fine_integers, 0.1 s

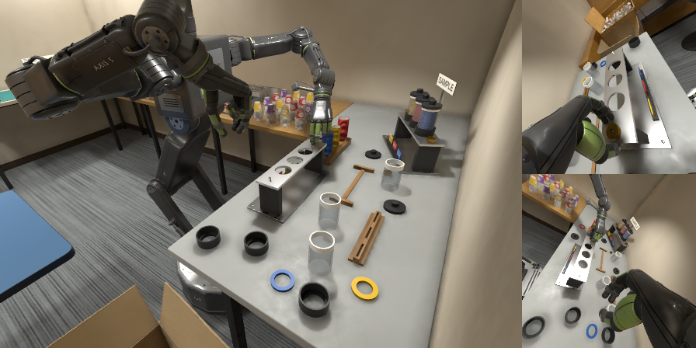R 402 -371 364, 0 0 -100, 46 89 0, 18, tips 15 30 124, 24 63 125, 6 63 125, -10 40 66, -21 39 60. L 460 96 149, 1 0 -100, -22 98 0, 40, tips 15 -20 124, 24 -74 126, 6 -74 125, -10 -40 66, -22 -39 60. Base. Camera 700 -810 573, -40 75 -53, 90 44 -6
40195,-37138,36351,-7428,-30490,51,1770,1486,3044,12428,2398,6310,12494,622,6318,12508,-969,3985,6605,-2093,3937,5982,45951,9642,14865,-3411,31128,50,3956,1503,-1950,12384,2363,-7429,12552,638,-7384,12509,-981,-4027,6597,-2158,-3903,5982,0,0,0

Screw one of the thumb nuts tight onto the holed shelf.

40220,-37136,36323,-7426,-30483,55,1760,1482,3041,12383,2398,6294,12489,614,6300,12458,-974,3976,6601,-2066,3940,5990,45955,9584,14870,-6654,30642,-47,3944,1490,-1962,12384,2335,-7483,12555,636,-7389,12506,-985,-4038,6534,-2139,-3902,5986,-1,3,1
